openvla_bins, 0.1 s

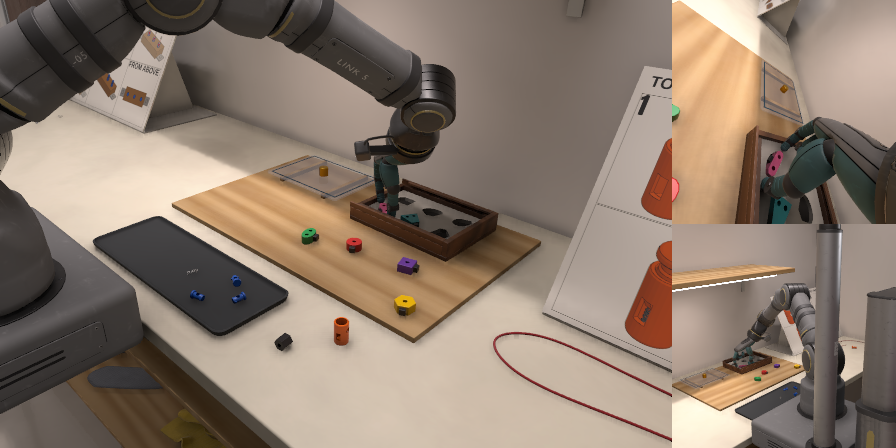R 75 -29 851, -1 89 46, -19 -46 87, 28, tips 12 13 105, 13 68 105, 5 38 53. Base. Camera 1165, 1 -88 -47

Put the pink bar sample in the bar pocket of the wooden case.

128 126 127 128 128 128 90 128 128 128 128 128 128 128 128 128 128 128 128
